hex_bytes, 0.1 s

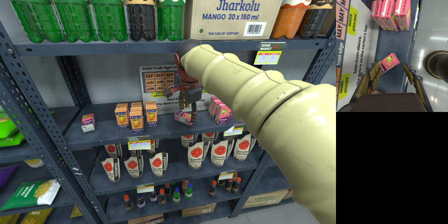R 92 320 507, 11 91 40, 37 34 -87, 68. Base. Head -10 32. Camera 397, 0 53 85, 100 0 0

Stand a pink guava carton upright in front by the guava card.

8228128007F27798BA7B3800800800800800
